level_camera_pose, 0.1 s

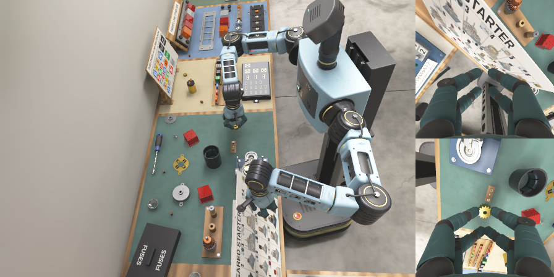R -60 1144 913, -3 100 9, -98 -1 -20, 15, tips 19 -15 130, 19 16 130, -19 6 127, -19 -6 127. L 15 1045 465, 0 100 1, -62 0 78, 9, tips 19 12 131, 19 -13 131, -19 -13 131, -19 13 131. Base. Camera 2124, -13 80 59, 99 16 0
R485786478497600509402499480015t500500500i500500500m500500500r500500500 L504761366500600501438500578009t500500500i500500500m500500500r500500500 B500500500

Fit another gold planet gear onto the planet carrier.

R491780461496600508403499474000t500513495i500479491m500489494r500511494 L504761366500600501438499578010
